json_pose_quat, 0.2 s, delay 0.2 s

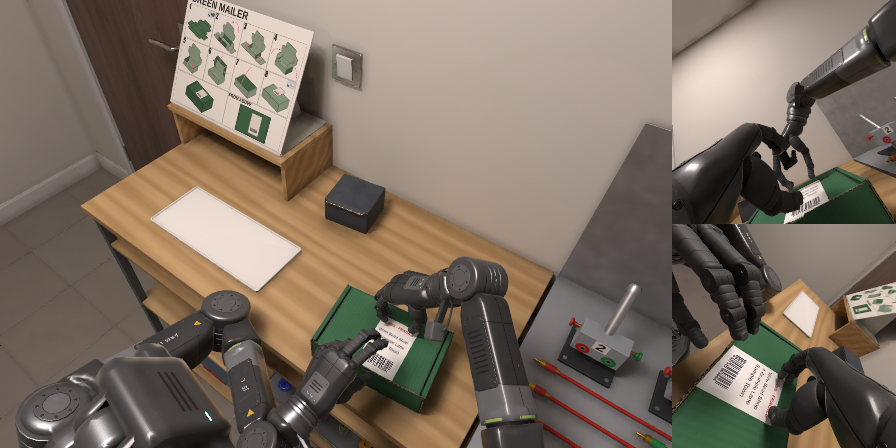R 598 -39 913, 1 1 -100, -10 99 1, 40, tips 15 19 124, 23 74 125, 6 74 125, -10 40 66, -21 39 59. L 481 -57 955, 88 -14 -45, -46 -6 -88, 62, tips 15 -8 124, 23 -85 125, 6 -86 126, -10 -40 66, -21 -39 59. Base. Camera 153 -248 1686, 53 44 -73, 64 -77 0
{"right": {"position": [0.598, -0.039, 0.913], "rotation": [0.006, -0.051, 0.999, 0.005], "gripper": 0.040, "thumb": [0.015, 0.019, 0.124], "index": [0.023, 0.074, 0.125], "middle": [0.006, 0.074, 0.125], "ring": [-0.010, 0.040, 0.066], "little": [-0.021, 0.039, 0.059]}, "left": {"position": [0.481, -0.057, 0.955], "rotation": [0.313, -0.597, 0.609, -0.418], "gripper": 0.062, "thumb": [0.015, -0.008, 0.124], "index": [0.023, -0.085, 0.125], "middle": [0.006, -0.086, 0.126], "ring": [-0.010, -0.040, 0.066], "little": [-0.021, -0.039, 0.059]}, "base": [0.000, 0.000, 0.000]}

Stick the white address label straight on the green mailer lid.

{"right": {"position": [0.590, -0.040, 0.918], "rotation": [0.011, -0.051, 0.999, 0.005]}, "left": {"position": [0.472, -0.058, 0.959], "rotation": [0.316, -0.595, 0.608, -0.421], "index": [0.023, -0.086, 0.125]}, "base": [-0.059, -0.002, -0.001]}
